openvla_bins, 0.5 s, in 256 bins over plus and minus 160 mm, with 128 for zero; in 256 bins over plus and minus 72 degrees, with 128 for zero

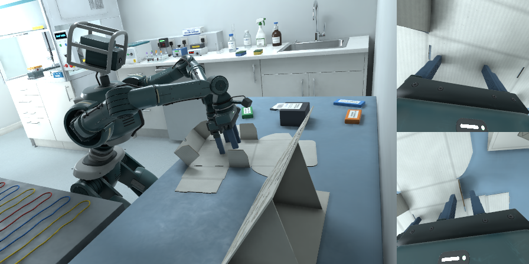R 129 36 1043, 33 90 29, -29 39 -87, 32. L 108 53 1245, 29 90 32, -28 40 -87, 96. Base. Camera 546, -15 -92 -37

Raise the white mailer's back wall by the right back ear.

130 126 130 127 130 125 74 128 128 128 128 128 128 222 128 128 128
